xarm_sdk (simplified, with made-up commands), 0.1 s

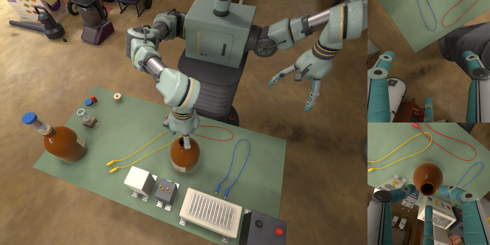R 558 26 261, -1 0 -100, 0 100 0, 53, tips 0 -39 146, 28 16 145, -28 16 145. L 294 345 334, 0 0 -100, 0 -100 0, 142, tips 0 82 147, 71 -41 147, -71 -41 147. Base. Camera 828 139 850, -47 -20 -86, -34 94 -3
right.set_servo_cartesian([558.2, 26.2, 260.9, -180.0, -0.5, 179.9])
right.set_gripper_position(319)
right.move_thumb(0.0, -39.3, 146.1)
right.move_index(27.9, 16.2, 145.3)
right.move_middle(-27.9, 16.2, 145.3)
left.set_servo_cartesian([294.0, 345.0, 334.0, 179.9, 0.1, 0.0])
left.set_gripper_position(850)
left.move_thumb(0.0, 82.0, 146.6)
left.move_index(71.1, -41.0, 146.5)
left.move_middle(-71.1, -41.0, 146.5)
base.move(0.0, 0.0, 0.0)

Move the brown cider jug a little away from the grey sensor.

right.set_servo_cartesian([561.8, 25.5, 258.3, -179.9, -0.3, 179.9])
right.set_gripper_position(388)
right.move_thumb(0.0, -40.8, 146.9)
right.move_index(35.3, 20.4, 146.6)
right.move_middle(-35.3, 20.4, 146.6)
left.set_servo_cartesian([293.8, 345.1, 334.0, 179.9, 0.0, 0.0])
